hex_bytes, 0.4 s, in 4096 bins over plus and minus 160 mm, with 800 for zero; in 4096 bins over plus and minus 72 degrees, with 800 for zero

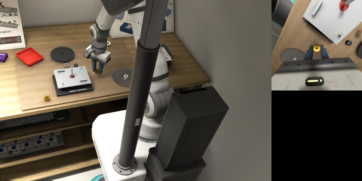R -69 925 1049, 0 100 -1, -90 0 44, 25. Base. Camera 981, 9 70 71, 99 -13 0

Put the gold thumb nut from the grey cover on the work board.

7E87D99698047FE82DFFF800800800
